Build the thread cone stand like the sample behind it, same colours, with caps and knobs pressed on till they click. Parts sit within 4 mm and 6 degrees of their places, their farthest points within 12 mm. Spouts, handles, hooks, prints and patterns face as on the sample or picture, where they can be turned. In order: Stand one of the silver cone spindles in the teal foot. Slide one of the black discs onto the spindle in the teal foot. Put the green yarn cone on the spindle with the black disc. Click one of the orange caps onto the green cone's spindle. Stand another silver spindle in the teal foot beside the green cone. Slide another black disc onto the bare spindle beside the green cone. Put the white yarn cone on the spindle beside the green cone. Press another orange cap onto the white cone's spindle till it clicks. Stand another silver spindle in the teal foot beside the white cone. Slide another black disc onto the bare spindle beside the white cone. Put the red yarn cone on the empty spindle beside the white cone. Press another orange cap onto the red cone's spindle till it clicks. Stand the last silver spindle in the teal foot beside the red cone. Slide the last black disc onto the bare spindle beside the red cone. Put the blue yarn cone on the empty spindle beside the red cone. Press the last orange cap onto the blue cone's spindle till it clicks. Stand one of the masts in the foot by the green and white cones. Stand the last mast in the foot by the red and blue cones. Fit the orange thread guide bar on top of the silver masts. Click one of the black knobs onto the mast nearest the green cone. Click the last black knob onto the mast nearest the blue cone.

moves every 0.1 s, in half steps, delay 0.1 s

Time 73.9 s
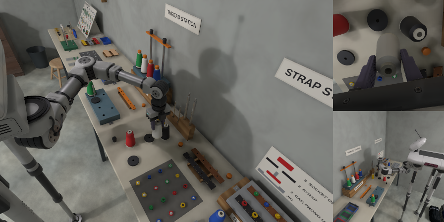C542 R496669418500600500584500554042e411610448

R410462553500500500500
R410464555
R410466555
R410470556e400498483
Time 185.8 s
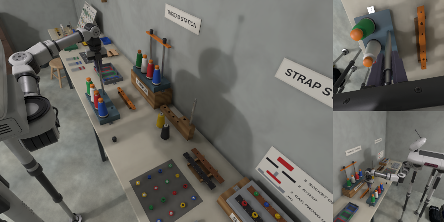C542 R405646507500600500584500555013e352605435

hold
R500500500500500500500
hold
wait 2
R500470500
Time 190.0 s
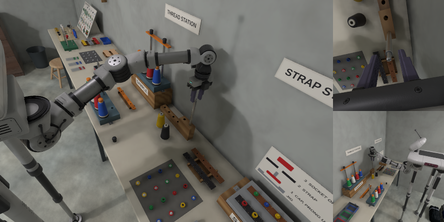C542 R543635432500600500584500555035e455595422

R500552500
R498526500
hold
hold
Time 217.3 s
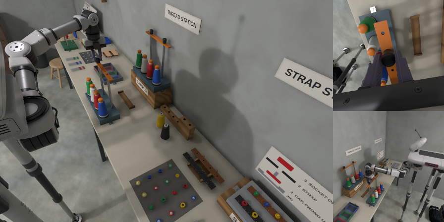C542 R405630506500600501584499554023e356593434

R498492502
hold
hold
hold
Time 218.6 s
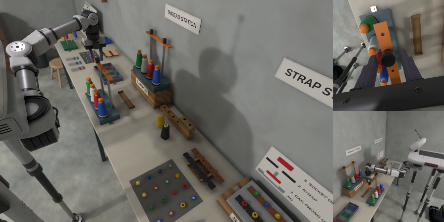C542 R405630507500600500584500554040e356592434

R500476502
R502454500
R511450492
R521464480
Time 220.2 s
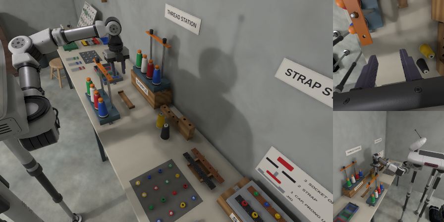C542 R449626459502600497584500554040e364587435

R572518414498500498500
R572518412498500498500e549512524
R570520412497500496500e556528531
R570520414495500497500e561518524
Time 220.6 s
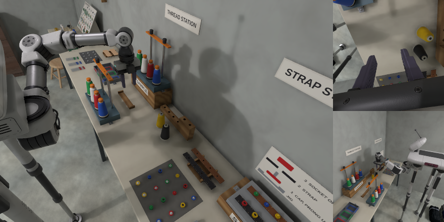C542 R464630441503600496584500554044e374588439

R570520414e566498515
R570522412e576510519
R570524412498500498500e583526522
R570524412e584518514
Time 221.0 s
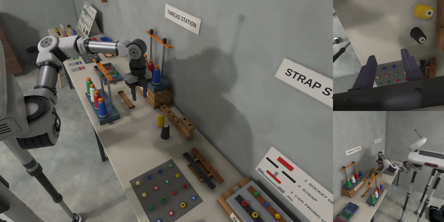C542 R477634425503600495584500555044e385588442

R570524412498500498500
R565522417498500498500
R540514448
R515506481
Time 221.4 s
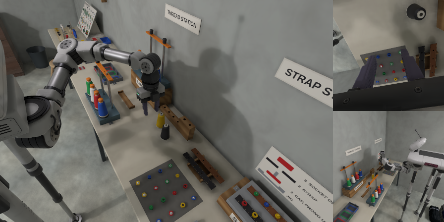C542 R492639407504600493584501555044e405589443

R500500500
hold
hold
hold
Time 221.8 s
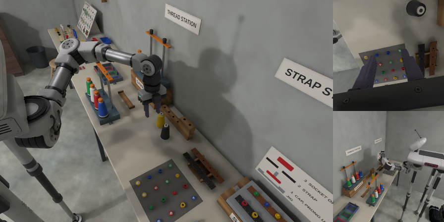C542 R492639407504600493584500555044e405590443

R528510465498500498500
R554522427
R569530409
R567530411498502498500e595506477
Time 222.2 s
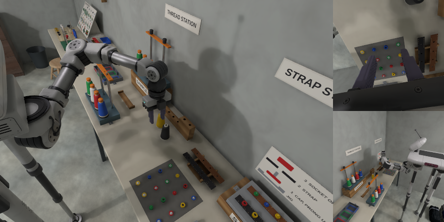C542 R501643395504600492584500555044e418589440

R566528411e593512473
R564530414498500498500e592512467
R566530411
R566532411498500498500
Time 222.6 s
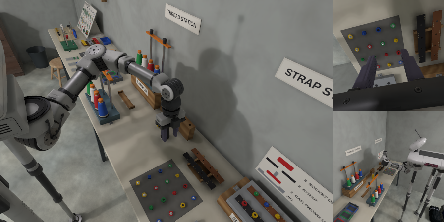C542 R513648379505599491584501554044e433591436

R564532412497500496500
R562534412
R564536412498500498500
R564536412498500498500
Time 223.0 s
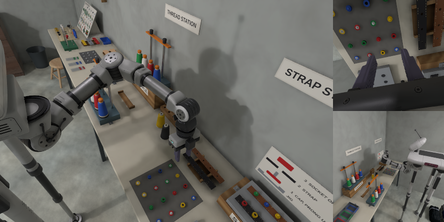C542 R529656358506599490584500554044e456594422

R562538412e574532434
R560538412
R560540412498500498500
R560540414
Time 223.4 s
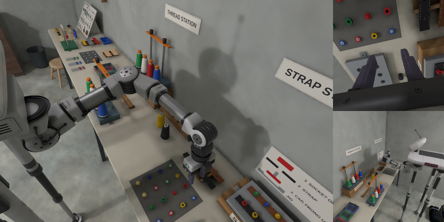C542 R542664340507599488584501554044e471601406

R558542415498500498500
R558544413
R558546415
R558548415499500496500
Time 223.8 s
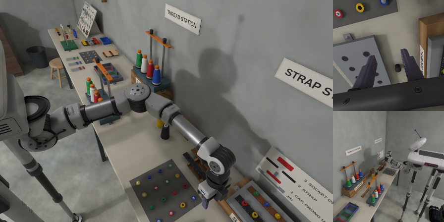C542 R554673321507599487584501554044e482609387

R556550415
R554552417498500498500
R551554422
R548554428
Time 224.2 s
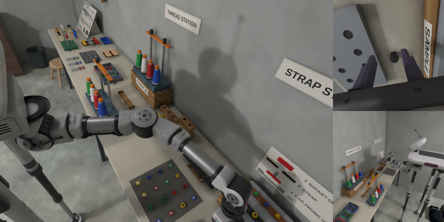C542 R565682306508599486584501554044e487616370

R537548443
R524540461
R513522481
hold
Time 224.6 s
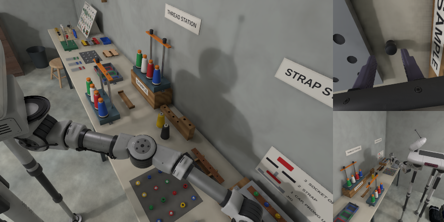C542 R572691294508599485584501554044e486627344

hold
hold
R506520501
R509538503
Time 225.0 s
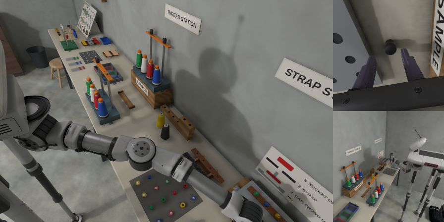C542 R573692295509598485584500554044e486628342

R506544501
R502534502
R500520500
hold
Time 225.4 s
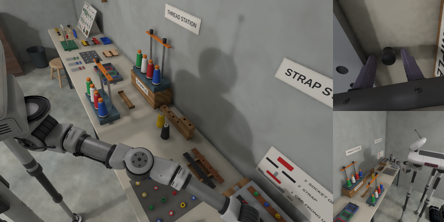C542 R573700295509598485584500554044e485633337

hold
hold
R500500502500500500460
R500500502500500500460
R500500500500500500460
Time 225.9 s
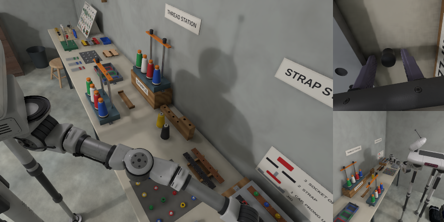C542 R573700295509598485584500554034e485633337

R500500500500500500466
hold
R500500500
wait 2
R498478502
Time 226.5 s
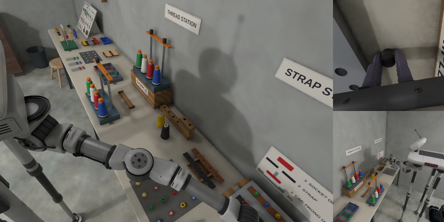C542 R573700295509598485584500554023e485633337

R495456509
R484442523500500498500
R470442536
R460442550498500500500
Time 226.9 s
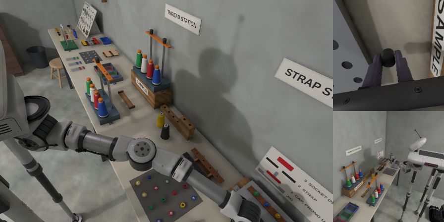C542 R572692297510598486584500554023e487627348

R450438562
R442438571
R436438576
R437442578
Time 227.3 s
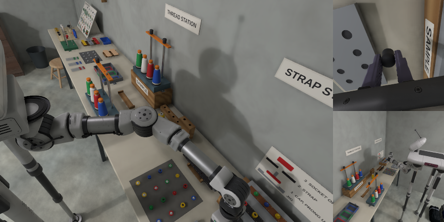C542 R562680309510598486584499554023e486615374

R437446578
R437448578
R435450581498500500500
R435452583
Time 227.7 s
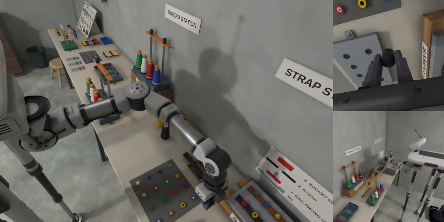C542 R548669326510598486584499554023e478604396

R435454583
R435456583
R433458583
R433458583
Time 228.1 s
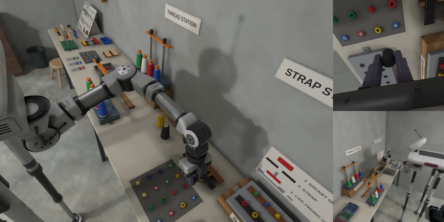C542 R534660343510598485584500555023e464596414

R433460583
R434462585
R432462585e409490559
R432464585
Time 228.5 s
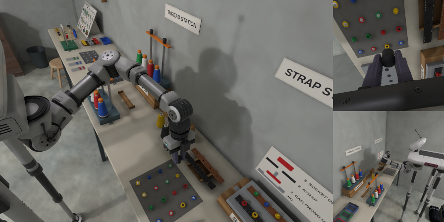C542 R517651362510598485584500555023e441590431

R432466587
R432466587500500500500
R432468585
R432470585e400508530
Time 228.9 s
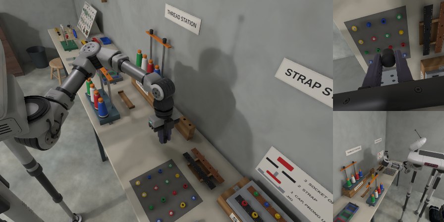C542 R503644380510598485584500555023e419589440

R432470587e401514526
R432470587e402514519
R432472587e403516513
R432474587
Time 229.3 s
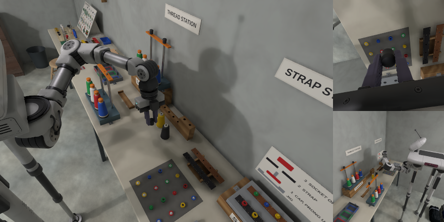C542 R490639396510598485584500554023e403591444

R430476588
R430476588
R430476586
R430478586e425520491
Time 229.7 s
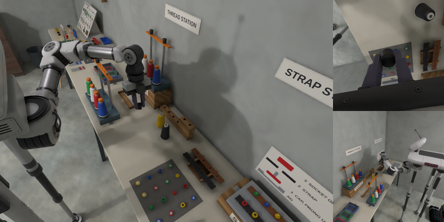C542 R475633414510598485584500554023e383595444

R432478587e433522490
R430480588e439520486
R430480588e437498477
R430482586e440480470
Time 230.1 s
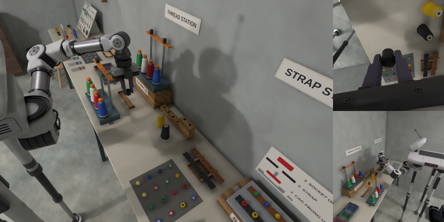C542 R458628434510598484584500554023e365599440

R430482586
R428484588e457490475
R428486588e463480472
R432488585
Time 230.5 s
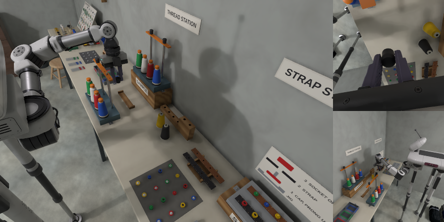C542 R443624452510598484584500554023e355595434

R437490578502498502500
R445496569
R458502552
R475504531e495490493
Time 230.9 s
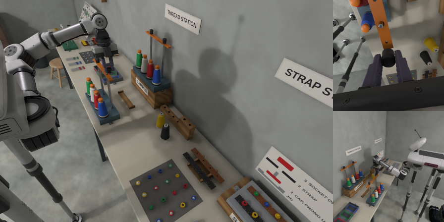C542 R431622466510598485584500555023e352595432

R488504512
R496500503
hold
hold
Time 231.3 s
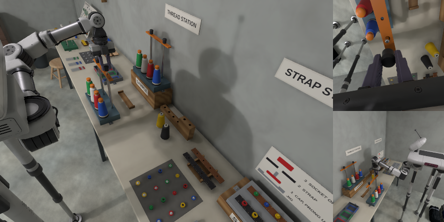C542 R428623470510598486584500555023e351594431

R496512511
R491522520
R493528517
R497526507
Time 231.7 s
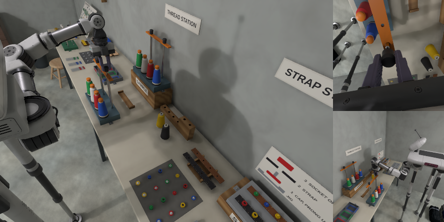C542 R427626473510598485584500555023e351596432

R500526500
R500526498
R502530498
R502534498
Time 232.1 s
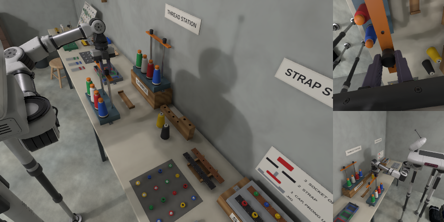C542 R427631473510599486584500555023e350599432

R502532500
hold
R502530502
hold
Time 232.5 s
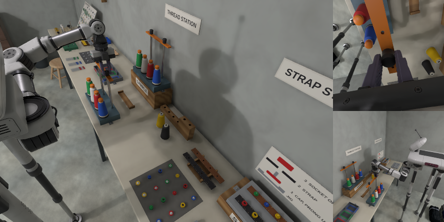C542 R427632473510599486584499555023e350599432

R500528500
R500512502
R499496504
R500492502498502500500
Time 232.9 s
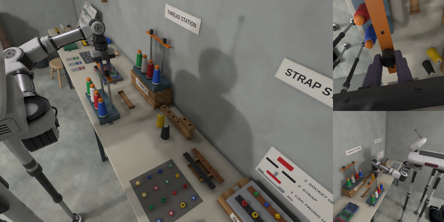C542 R426632473509599486584500555023e350599432

hold
hold
hold
R500502500
R500506500500500500517
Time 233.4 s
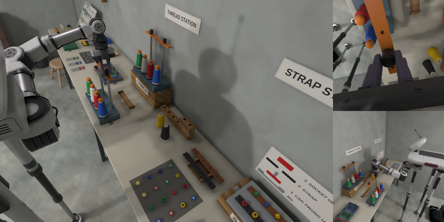C542 R426631473509599486584500554023e350598432

R500506500
hold
hold
hold
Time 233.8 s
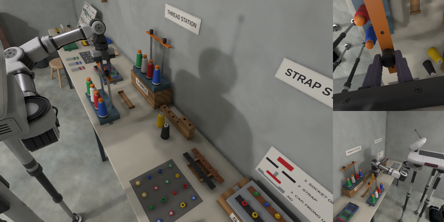C542 R426632473509599486584500554029e350598432

hold
hold
hold
R500478500
R500454500
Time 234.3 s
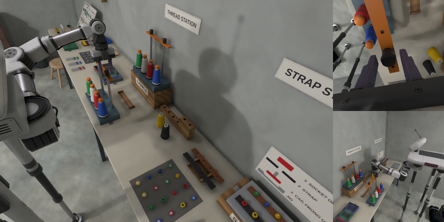C542 R426632473509599486584500554040e350599432

R498442498
R493442495500500500540
R482440491
R473440484
